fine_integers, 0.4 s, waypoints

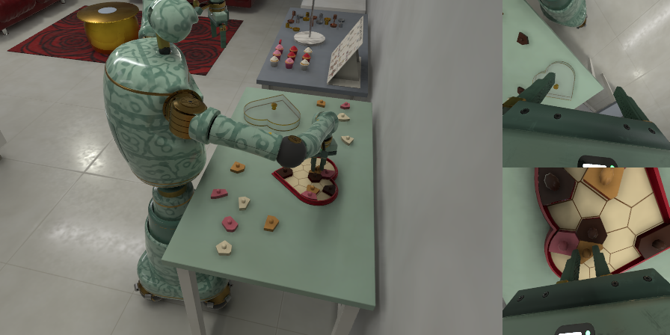R 527 -265 903, 0 -1 -100, -97 22 0, 24. L 334 300 1220, 0 0 -100, 0 100 0, 110. Base. Camera -114 -1129 1842, 29 68 -67, 92 -38 1
52714,-26512,90313,19524,-24537,33,2414,33425,29970,121958,5,31395,22,11000,0,0,0

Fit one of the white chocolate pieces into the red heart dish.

52766,-26476,97615,19466,-24449,2,2414,33410,29960,121965,5,31396,23,11000,1,-1,0
